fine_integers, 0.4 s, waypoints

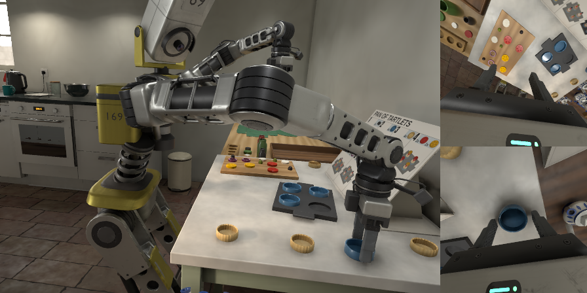R 532 -306 26, 0 0 -100, -26 -97 0, 73. L 419 207 311, 0 0 -100, 26 -97 0, 70. Base. Camera 219 -833 362, 0 97 -25, 100 1 5
53198,-30558,2572,31139,-4146,-33,7349,41892,20706,31140,31124,4071,-17,6977,0,0,0

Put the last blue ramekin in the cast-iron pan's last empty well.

53198,-30558,2372,31139,-4150,-28,7349,41884,20706,31142,31118,4086,-3,6977,6,-1,0
